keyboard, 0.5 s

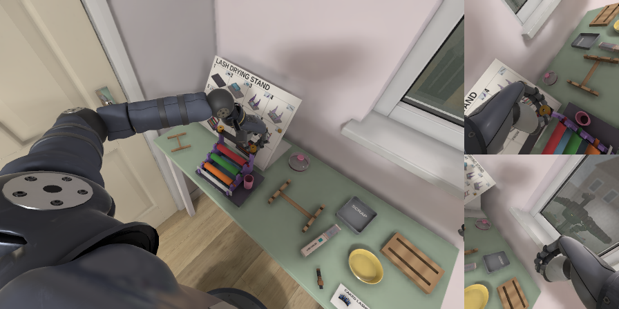R 454 416 129, 11 94 32, 29 -33 90, 0, tips 17 44 123, 24 54 125, 6 50 125, -10 42 60, -22 40 54. L 68 539 461, -2 100 1, -93 -2 -36, 16, tips 15 -32 123, 23 -64 124, 6 -63 124, -10 -40 58, -21 -40 53. Base. Head 33 51. Camera 704, 0 78 62, 100 0 0

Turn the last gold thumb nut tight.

L> r1 w1 k1 e44 x15 ring -1 -1 -2 little 0 -1 -1
